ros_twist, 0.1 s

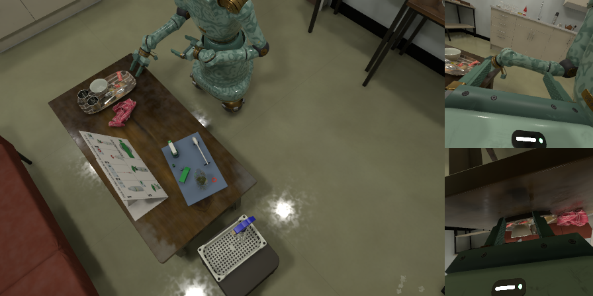R 564 -220 525, 75 -7 -66, 10 100 0, 56. L 344 14 738, 13 -99 -7, -99 -13 3, 110. Base. Camera 1024 1058 1866, -30 -34 -89, -69 72 -4

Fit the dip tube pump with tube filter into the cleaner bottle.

right_twist: {linear: {x: 0.026, y: 0.001, z: -0.003}, angular: {x: 0.00, y: 0.00, z: 0.00}}
right_gripper: {position: 0.056}
left_twist: {linear: {x: 0.000, y: 0.000, z: 0.000}, angular: {x: 0.00, y: 0.00, z: 0.00}}
left_gripper: {position: 0.110}
cmd_vel: {linear: {x: 0.000, y: 0.000}, angular: {z: 0.00}}
